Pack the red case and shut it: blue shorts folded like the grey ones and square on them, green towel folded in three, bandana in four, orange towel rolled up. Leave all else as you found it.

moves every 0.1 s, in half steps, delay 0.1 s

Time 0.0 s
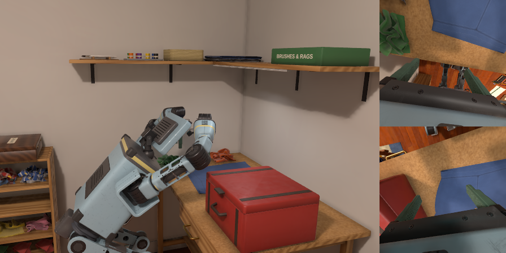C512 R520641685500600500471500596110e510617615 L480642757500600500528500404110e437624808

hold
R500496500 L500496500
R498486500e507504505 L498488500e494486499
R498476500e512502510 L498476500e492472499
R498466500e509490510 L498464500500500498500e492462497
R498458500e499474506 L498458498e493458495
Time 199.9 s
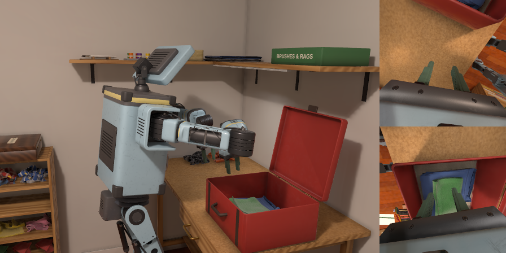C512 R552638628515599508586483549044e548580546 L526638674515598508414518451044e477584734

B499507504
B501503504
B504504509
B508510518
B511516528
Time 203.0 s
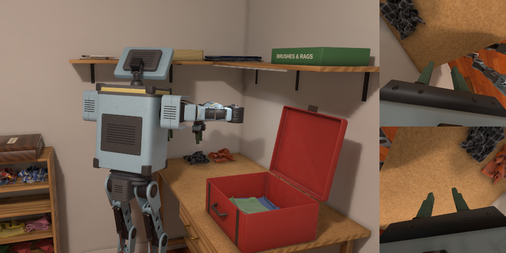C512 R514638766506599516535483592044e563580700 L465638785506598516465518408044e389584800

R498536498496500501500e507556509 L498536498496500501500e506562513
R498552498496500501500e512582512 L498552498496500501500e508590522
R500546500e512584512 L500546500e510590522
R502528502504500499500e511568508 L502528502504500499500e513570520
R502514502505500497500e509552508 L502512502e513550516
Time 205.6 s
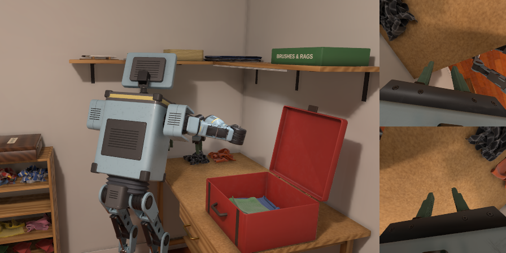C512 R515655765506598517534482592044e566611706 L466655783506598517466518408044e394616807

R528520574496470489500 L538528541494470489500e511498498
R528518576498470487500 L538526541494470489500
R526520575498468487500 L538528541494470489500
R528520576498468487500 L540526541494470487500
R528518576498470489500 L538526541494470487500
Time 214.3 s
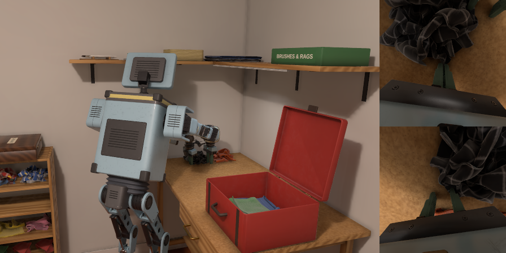C512 R537694825500600500448500586034e529620753 L502692816509598520559511420002e424626784

R502506500489500494500
R507506493493500495500
R510508490
R510508490
R512508488
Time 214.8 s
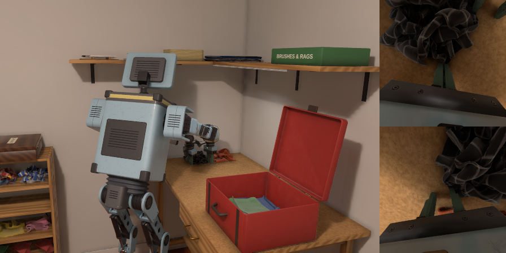C512 R538693822504600495448506585034e532619752 L502692816509598520559511420002e424626785

R512506490
R507496497500500502500
R499488506503500505500
R493492517504500503500
R487500526502500502497
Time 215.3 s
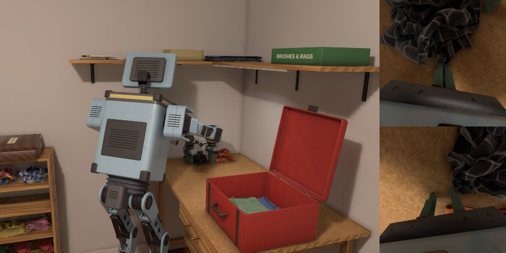C512 R540691819502600497448503585033e537619747 L502692816509598520559511420002e424626785

R484504532
R484504532502500502500
R484504532
R485504530502500500500
R488506524
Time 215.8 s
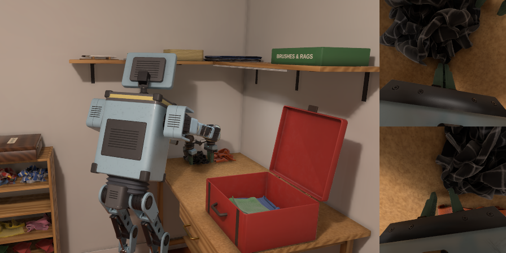C512 R537690825500600500448500585030e532618752 L502692816509598520559511420002e424626784

R495506515
hold
hold
hold
R500504512498488500500
R499504516498476500500
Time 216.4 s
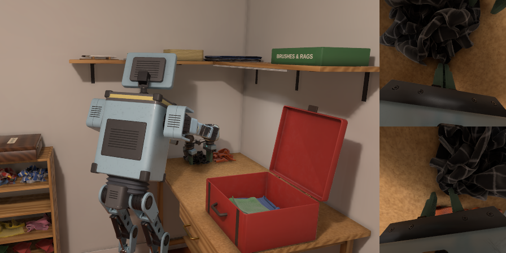C512 R536690826500600500447500585030e531618753 L502692816509598520559511420002e424626785

R497504516500472502500
R497504516500472502500
R497502516500470500500
R495502515500470500500
R498504514498472500500
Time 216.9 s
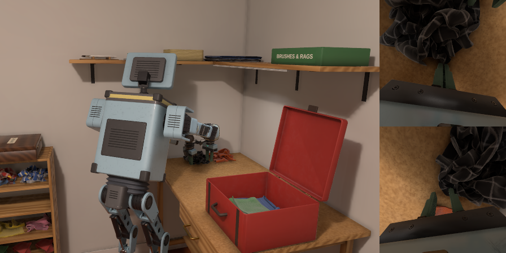C512 R536689827499600501426499568030e530617754 L502692816509598520559511420002e424626784

R497506516498474500500
R498514514498482500500
R498526510
R498530510
R498528510
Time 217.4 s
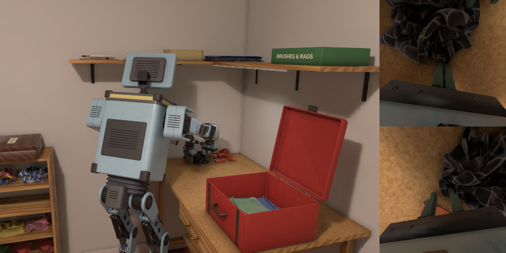C512 R536692828499600501417499555030e526618756 L502692816509598520559511420002e424626784

hold
R498512510
hold
R496510510498500500497
hold
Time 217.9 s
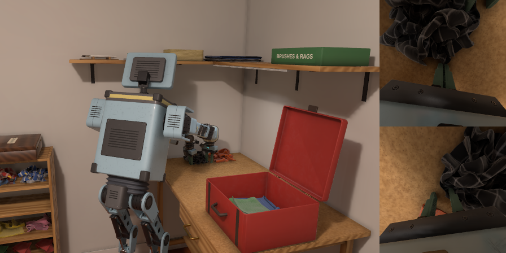C512 R536693828499600501417499555030e525619756 L502692816509597520559511420002e424625784

R496512511500500500495
R494510511
R494510511498500500496
R494510513
R494510513498500500496
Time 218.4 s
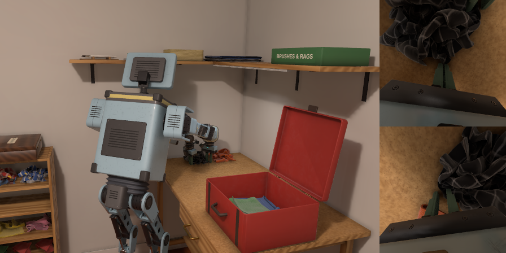C512 R535694829499600501417498555019e525619756 L502692816509597520559511420002e424626784

hold
R494510511
hold
hold
hold
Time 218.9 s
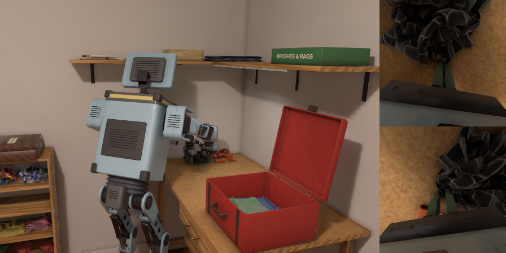C512 R534694829499600501417498555014e524618757 L502692816509597520559511420002e424626784

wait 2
R494510511498500500496
R492510513498500500493
R491510515
R492508513498500500495
R492508513
R494508511
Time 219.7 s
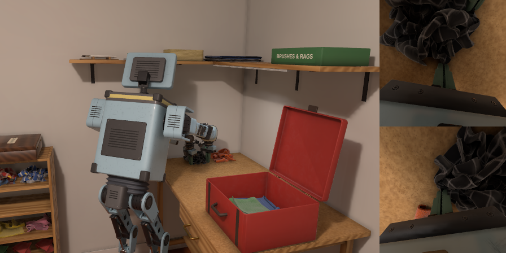C512 R533694830499600501417499556002e522618758 L502692816509598520559511420002e424626785

hold
hold
hold
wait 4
R499484504 L493484505e489490518
R502460498500502502500 L490460498498502502500
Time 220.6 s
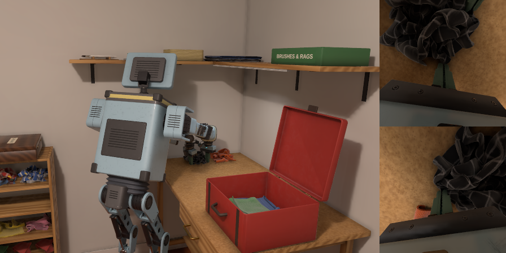C512 R533692830499600501417499556002e524618757 L502691815509598520559511420002e423625786

R505452493502514502500 L483454493497506504500
R504462487502528502500 L478462488497512508500
R504462487501534504500 L478464486494516509500
R506460487503536505500 L478464484494516509500
R506462487503536505500 L476464486494514509500
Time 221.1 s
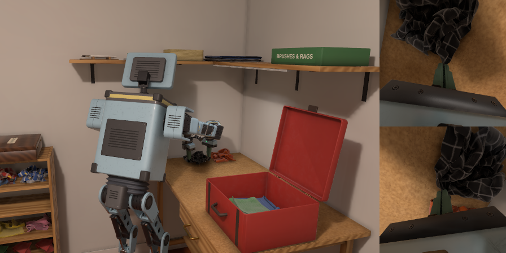C512 R535679824497600506433494574002e541614746 L497678809505598517549513414002e418622792

R506462487503534505500 L476464488494514511500
R506460489503534505500 L476464486496516511500
R506460489503536505500 L476462486496516510500
R506462489504536503500 L476462486494516509500
R506460487504534503500 L476462488494516509500
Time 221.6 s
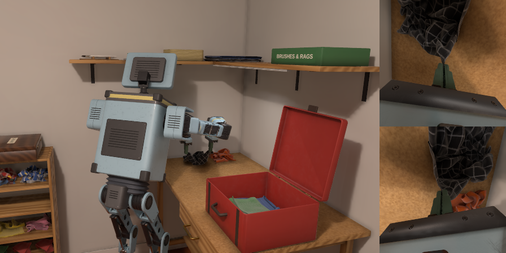C512 R537666818496599512460487591002e551611737 L492666803498599514535514407002e415618796

R503454480504528503500 L475456494501516508500e491474517
R500450474506522503500 L471448501505516505500e484470522
R501446470508520501500 L471444505506518501500e480464525
R503442470508518501500 L471444503506520501500e477448529
R503444470506518501500 L471446505508518501500e479432529
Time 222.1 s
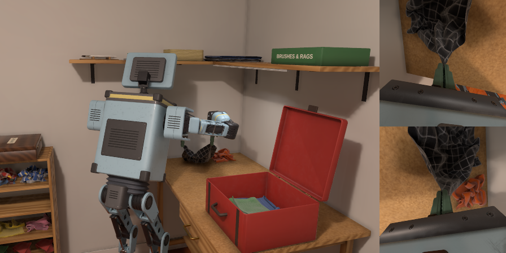C512 R538651808497598521481479596002e560607725 L485651799498598520519520404002e411608802

R501444470506518501500 L471444505508518501500e478422525
R501442470508518501500 L471442505508518501500e479424519
R501442470508520501500 L471444505506518501500e479428515
R501446470506520501500 L471446505506518501500e478432512
R503444472506518501500 L471444505508518501500e481440507
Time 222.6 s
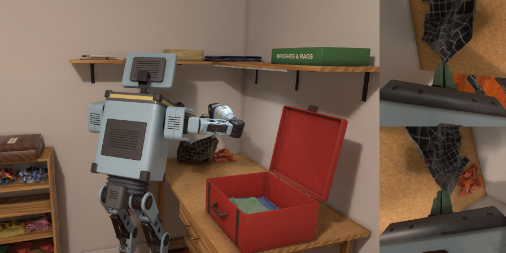C512 R540635796500596529498471596002e566601713 L478635797501596529503529404002e404589807

R503442472508518501500 L471442505508518501500e475432504
R500446474508518501500 L473448506506518501500e478436500
R498468487 L482470509e486462500
L492494511500504502500e496488499
R500504514498502500500
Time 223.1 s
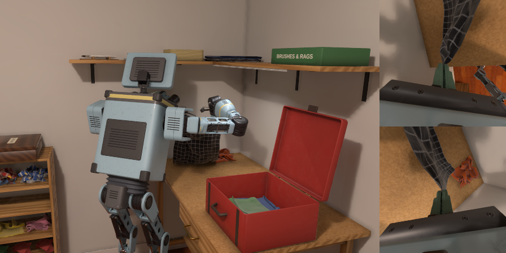C512 R540624788503594534509466593002e569597705 L473623795504594534491534407002e400577808

hold
hold
R496502513 L498504514
R496490513 L498492514e500506500
R498468512500500498500e494492501 L496472513500500498500e499506494
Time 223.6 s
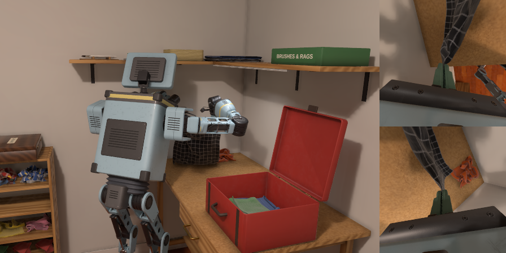C512 R540622788503594534510466593002e569596706 L473622795503594534491534407002e400577808

R498450512502500498500e488480500 L496454513502500498500e498494486
R496444513502500498500e484466497 L496446513502500498500e497482479
R494448513e484462499 L496450513e498482475
R496458510e482462497 L496460510e496482473
R500474502e481466493 L500474502e493490470
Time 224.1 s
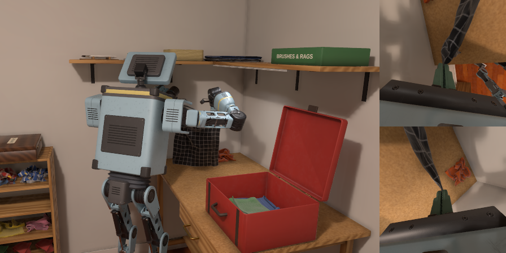C512 R540607791505593536509464593002e565587705 L472608798504593536491536407002e399573802

R503494496498500502500e477472490 L503490496498500502500e494500466
R502512500496500501500e485490495 L502510498496500501500e498520477
R499520504496500501500e493504503 L501518504496500501500e501524494
hold
hold
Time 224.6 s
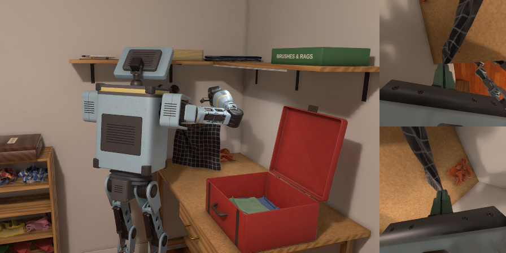C512 R540608791504594533509467594002e562585704 L473608798503594533491533406002e399576798

hold
hold
hold
hold
hold
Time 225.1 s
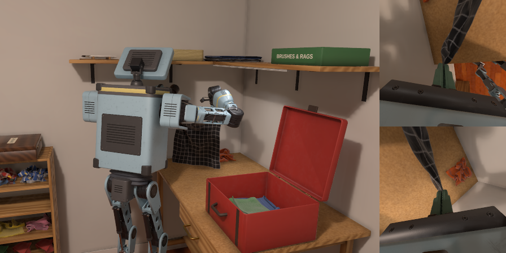C512 R540607790504594534509466594002e562584704 L473608797503594534491534406002e399575798

hold
hold
hold
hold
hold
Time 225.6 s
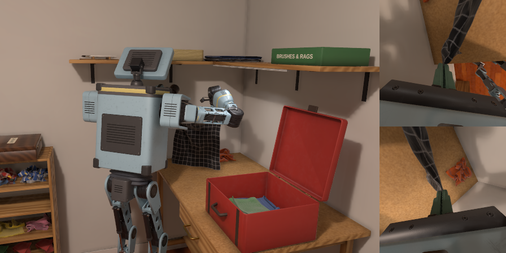C512 R540607790504594534509466594002e562584704 L473607797503594534491534406002e399575798

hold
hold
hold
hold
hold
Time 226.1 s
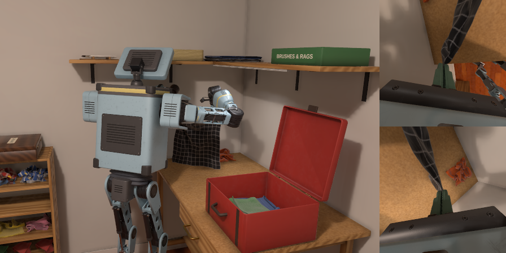C512 R540607790504594534509466594002e562584704 L473607797503594534491534406002e399575798

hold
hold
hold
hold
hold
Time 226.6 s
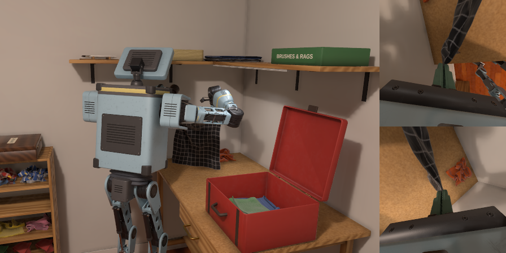C512 R540607790504594534509466594002e562584704 L473608797503594534491534406002e399575798

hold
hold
B500499495
B499497485
B497495472
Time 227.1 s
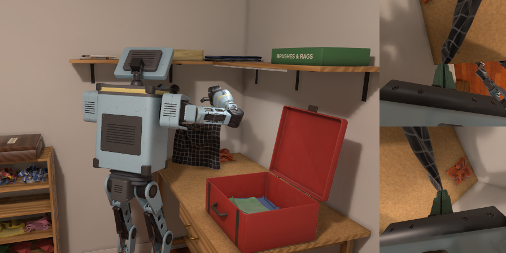C512 R542607788505594533511466593002e562584701 L475608796504594533489534406002e401575798

B496493459
B496491448
B495489439
B494488433
B494487428
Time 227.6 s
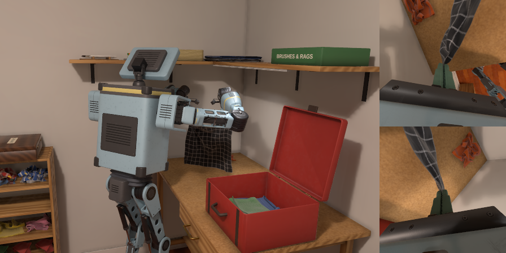C512 R562607757511594532530466589002e564584668 L498608779511594532470534411002e426575796

B493487426
B493487427
B494488430
B495489436
B495491445
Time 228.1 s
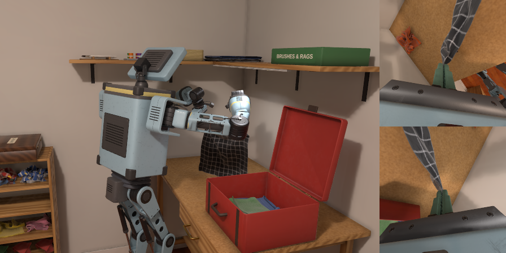C512 R578607712519594528553466578002e556584626 L522607750519594528447534422002e457575786

R500500502 B496492454
B497494466
B498496479
B499498491
hold
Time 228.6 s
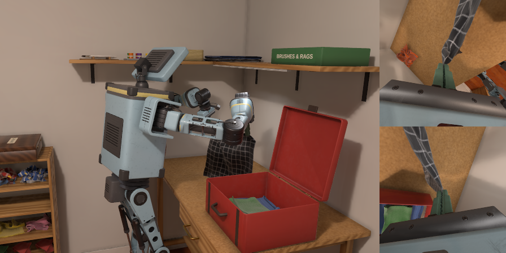C512 R580607691522594526561466571002e548584609 L530607736522594526439534429002e469575779

hold
hold
hold
hold
hold
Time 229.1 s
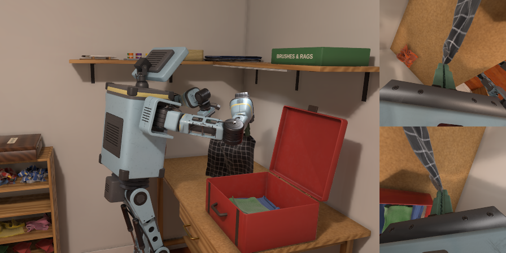C512 R580607692522594525561466571002e549584609 L530607736522594526439534429002e469575779

hold
hold
hold
hold
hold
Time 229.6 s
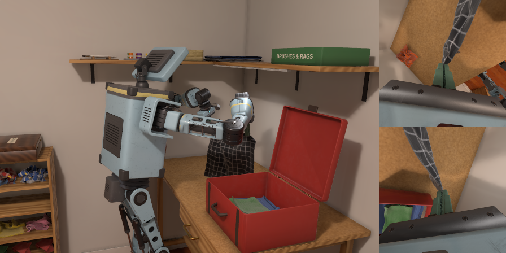C512 R580607692522594525561466571002e549584609 L530608736522594526439534429002e469575779

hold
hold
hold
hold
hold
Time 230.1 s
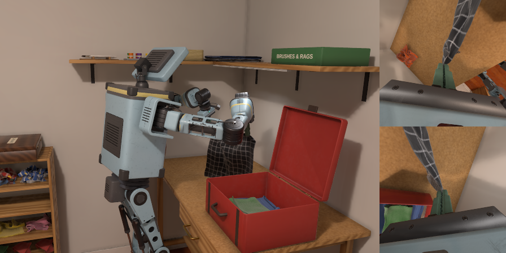C512 R580607692522594525561466571002e549584609 L530608736522594526439534429002e469575779

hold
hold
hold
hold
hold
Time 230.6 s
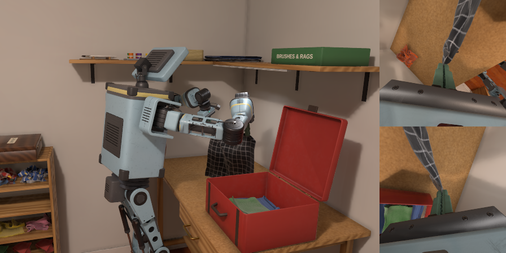C512 R580607692522594525561466571002e549584609 L530608736522594526439534429002e469575779

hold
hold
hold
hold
R487492504500514498500 L512492522502512498500e489474518
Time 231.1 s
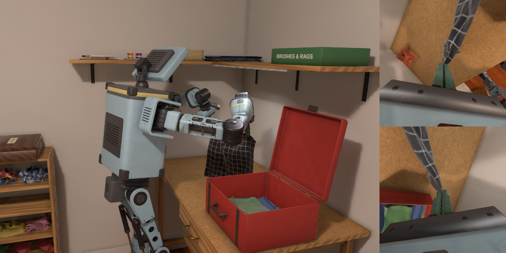C512 R580607692522594525561466571002e549584609 L530608736522594526439534429002e469575779

R477484506503526496500 L525484545503526496500e476450534
R472480507503530496500 L527480553503530496500e471452538
R472482509503530496500 L527480553501530496500e474474534
R472484507503530496500 L530482552501530494500e477490531
R472480507503530496500e506482515 L530480550503530494500
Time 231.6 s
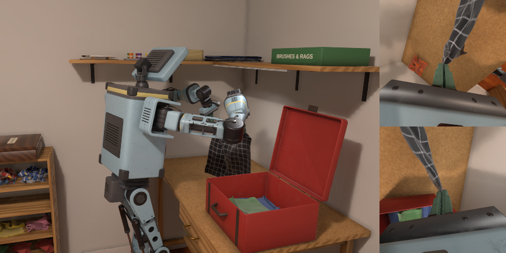C512 R573603694532592521577462552002e550583612 L537603750532593520423537448002e463566788

R473480506503530496500e506470515 L528480549503530494500
R473482506503530496500e506468515 L528482551503530494500
R472482507503530496500e505466519 L528480551503530494500e485510518
R475482506501528496500e503468519 L527480545503528496500
R485490504500518498500e502480513 L515492529502516498500
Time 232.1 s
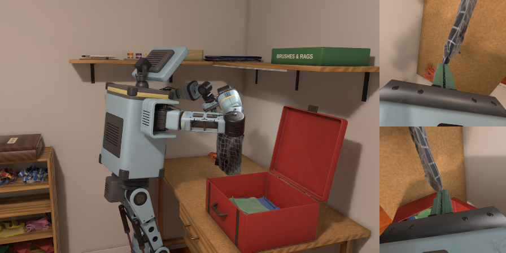C512 R566598695540591513586458528002e551575617 L544597763540591512413542472002e458567793

R494496501 L505498509500506498500
hold
L500498500
hold
hold
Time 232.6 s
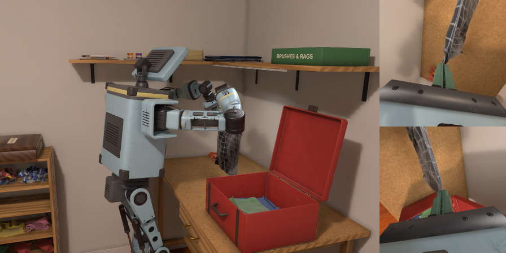C512 R565597696540591512587458525002e551574617 L545597764541591511413542475002e457567794

hold
R500502500 L500500502
hold
R498500500
hold
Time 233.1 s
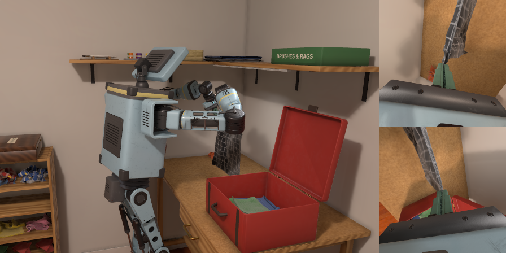C512 R565597696540591512587458525002e551574617 L545597764541591511413542475002e457567794

hold
L498500502
R499500504 L495500503 B500500499
R498500510500498500500 L493500507502498500500 B500500496
R498500514 L492500513502496500500 B500499493
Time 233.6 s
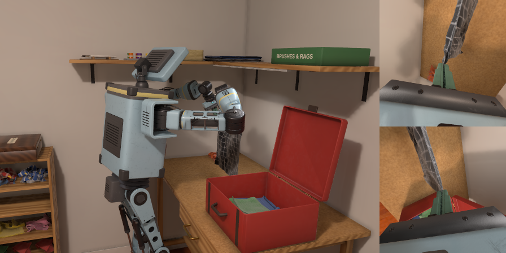C512 R565597696540591512587458526002e551574618 L544597765541591512413542475002e457567794

R497500518500496500500 L489500516500496500500 B501499490
R496500524500496500500 L484500520500496500500 B501499488
R497500530500494500500 L482502525500494500500 B500499486
R494500534500494498500 L477500529500492500500 B500498484
R492498533500494498500 L475498530500492500500 B501498482
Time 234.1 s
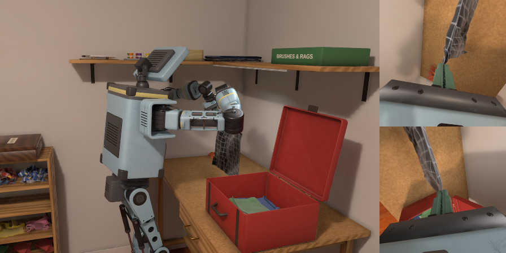C512 R565597696541591512587458526002e549574618 L544597765541590512413543474002e459568797

R492498535500492500500 L475498530500492500500 B501498481
R493502541500492500500 L474502536500492502500 B501498480
R493502543500492500500 L471502538500492502500 B501498479
R491500543500490500500 L469500537500492500500 B501498478
R490500545502490500500 L467498537500492500500 B501498477
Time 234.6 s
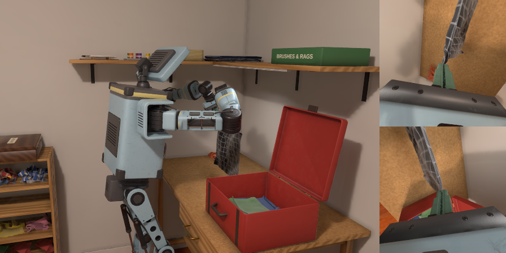C512 R565597696541591512587458526002e546573617 L544597765541591512413542474002e462569801

R490500545502492500500 L469500539500490500500 B501498477
R492500545500492500500 L471500540500490500500 B501498477
R493500543500490500500 L471500538500492500500 B500498478
R491498541500492500500 L472500536500492502500 B500498479
R490498537500492500500 L470500533502492502500 B501498480
